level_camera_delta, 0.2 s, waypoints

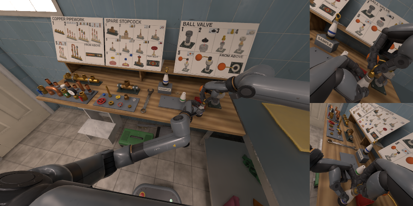R 262 381 383, -4 100 4, -59 -5 81, 0, tips 15 41 123, 24 54 124, 6 53 124, -13 40 64. L 258 443 384, 89 38 24, 26 0 -96, 21, tips 17 -27 123, 25 -63 124, 6 -66 124, -14 -43 57. Camera 514, 0 73 69, 100 0 0

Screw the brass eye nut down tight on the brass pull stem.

R500501503500533499501t505526488i499486494m500487493r500500497 L500504501499500501485t502473490i499517493m500513494r500500500
